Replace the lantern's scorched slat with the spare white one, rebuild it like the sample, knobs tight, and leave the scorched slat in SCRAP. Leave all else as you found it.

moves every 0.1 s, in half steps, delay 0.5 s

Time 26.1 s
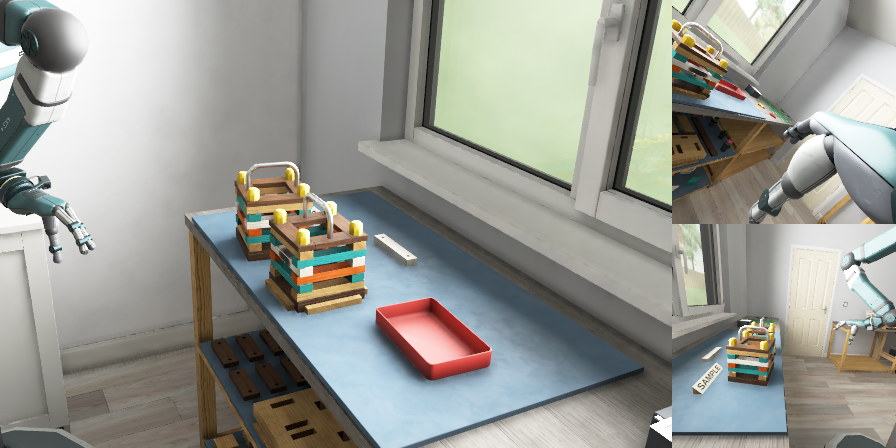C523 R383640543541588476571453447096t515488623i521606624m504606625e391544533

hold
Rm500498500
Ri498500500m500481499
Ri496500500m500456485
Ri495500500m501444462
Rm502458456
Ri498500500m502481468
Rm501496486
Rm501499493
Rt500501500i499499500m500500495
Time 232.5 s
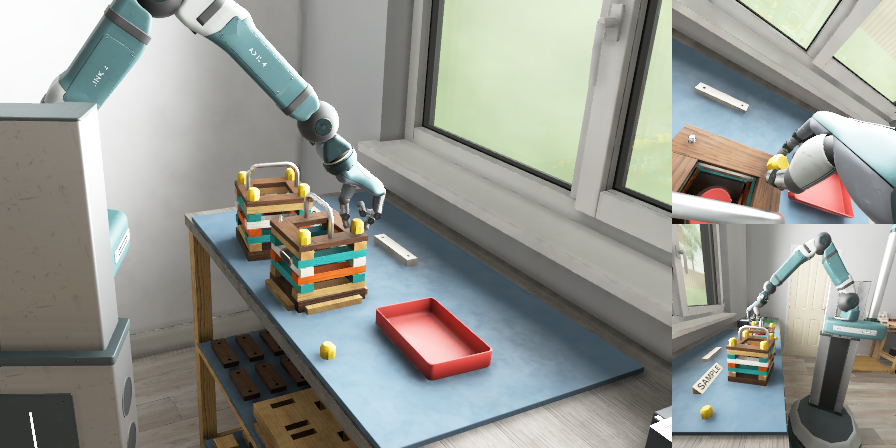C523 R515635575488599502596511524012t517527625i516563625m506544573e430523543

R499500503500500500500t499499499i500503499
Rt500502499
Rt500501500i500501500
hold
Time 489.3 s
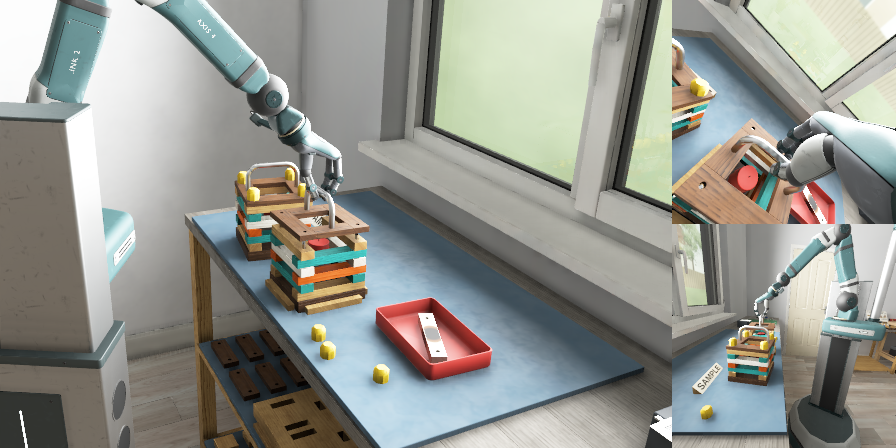C523 R496622581501600497590500544004t515538624i524557625m507557625e410512539

R500484500
R500488500i499499500
hold
R500498500
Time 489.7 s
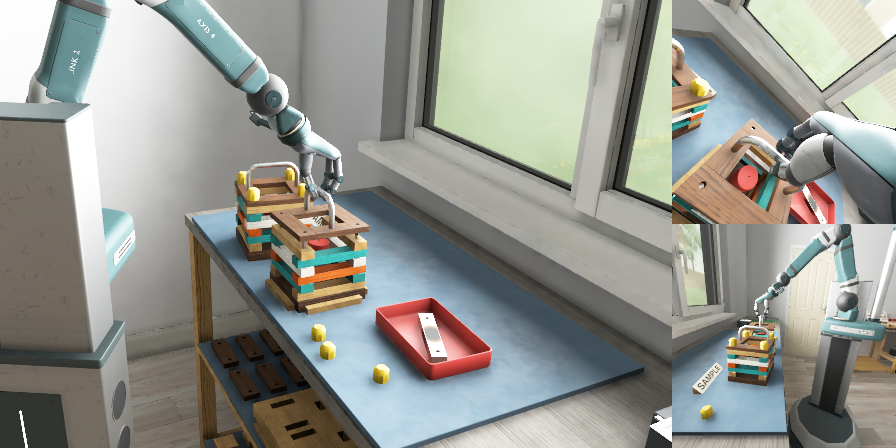C523 R495622581501600497590500544005t515537624i524557625m507557625e410512539

Rt500500501
Rt500500501m499499500
Rt500501500
Rt500501499i500499500
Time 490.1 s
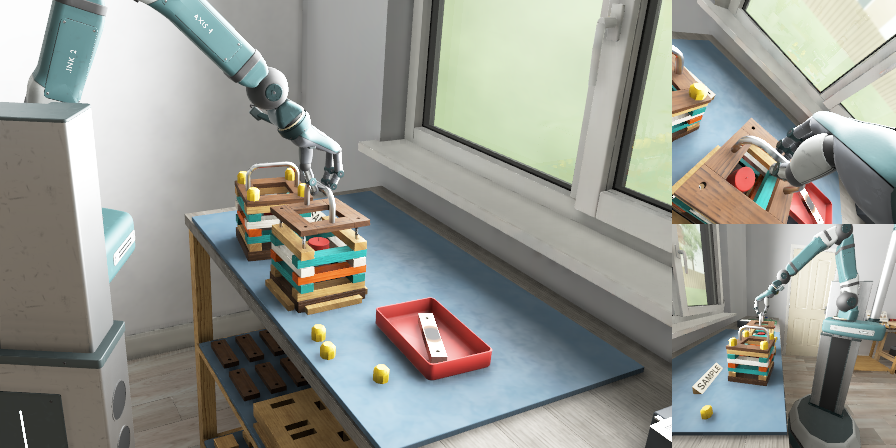C523 R496619581501600497590500544005t515537624i524557625m507557625e408511538

hold
hold
R497504499t500502499
R497510499500502500500i500499499m501499499
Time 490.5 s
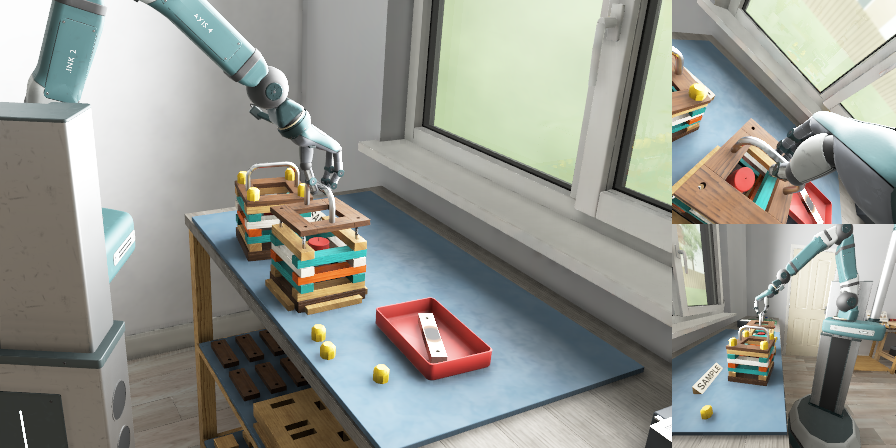C523 R496618581501600497590500544006t515536625i523557626m506557625e408511538

R497514499
R500512500
R500508500500500500500
hold
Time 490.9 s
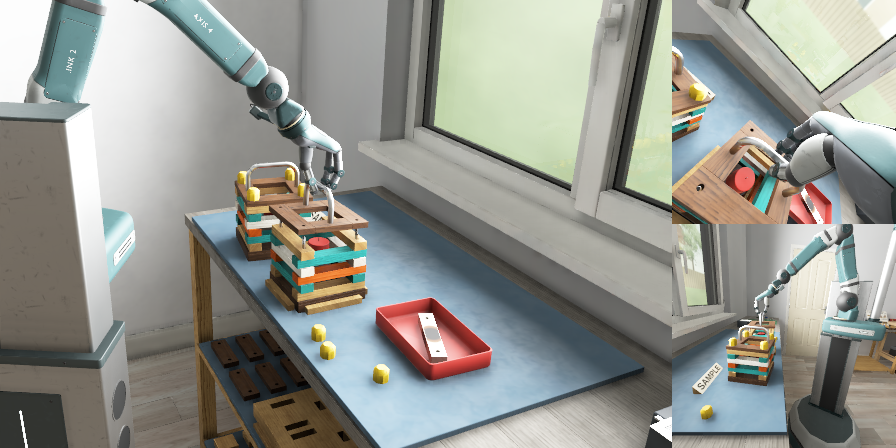C523 R496618581501600497590500544006t515536625i524557626m506557626e408511538

Rt500503500
hold
hold
Ri500499500
